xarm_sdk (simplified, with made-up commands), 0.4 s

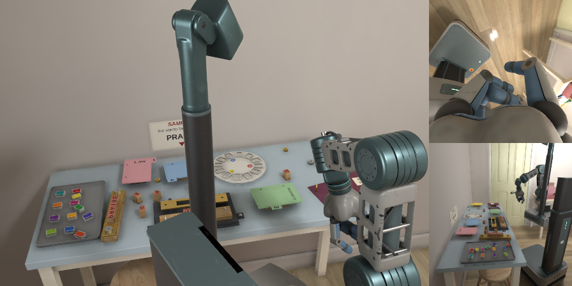R 345 92 112, 12 -33 -93, 6 -94 34, 0, tips 0 23 128, 24 0 157, 0 -17 94, -24 0 157. Base. Camera -366 -418 920, 43 74 -52, 85 -53 -4
arm.set_servo_cartesian([345.4, 92.0, 111.6, 159.9, -5.3, 5.3])
arm.set_gripper_position(0)
arm.move_thumb(0.0, 23.0, 128.1)
arm.move_index(24.1, 0.0, 157.4)
arm.move_middle(0.0, -16.6, 93.8)
arm.move_ring(-24.1, 0.0, 157.4)
base.move(0.0, 0.0, 0.0)

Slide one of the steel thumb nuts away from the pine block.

arm.set_servo_cartesian([344.4, 91.9, 112.1, 159.9, -5.4, 5.3])
arm.set_gripper_position(3)
arm.move_thumb(0.0, 26.1, 124.9)
arm.move_index(24.2, 0.0, 157.4)
arm.move_middle(0.0, -19.0, 93.6)
arm.move_ring(-24.2, 0.0, 157.3)
base.move(53.4, -2.8, -6.2)
